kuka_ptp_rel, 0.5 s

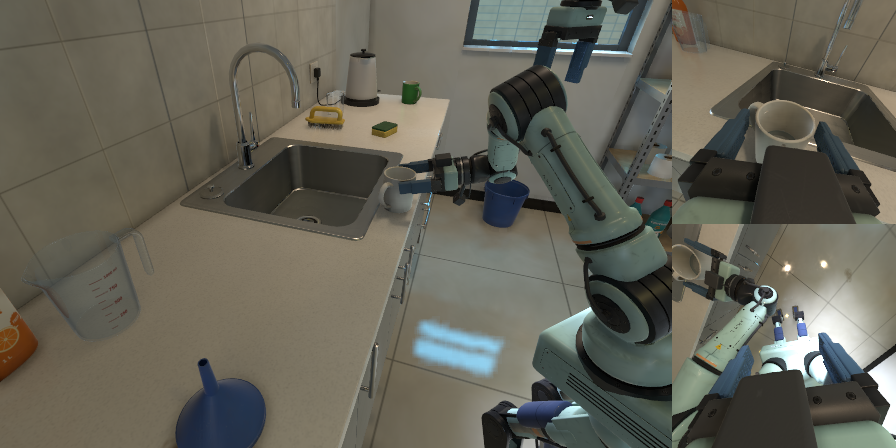R joints -64 24 -26 54 -11 111 34, 297 2 327, 0 0 -100, 0 -100 0, 94. L joints -10 35 14 112 -111 96 140, 458 226 83, 55 81 -20, 83 -56 0, 94. Torso joints 302. Camera -193 726 481, 75 -36 -55, -43 -90 0

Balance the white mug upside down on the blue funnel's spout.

R: PTP_REL {A1 -0.11, A2 -0.12, A3 0.01, A4 0.26, A5 -0.04, A6 -0.12, A7 0.10}
L: PTP_REL {A1 -3.58, A2 11.02, A3 -10.06, A4 -8.85, A5 0.30, A6 5.62, A7 5.88}
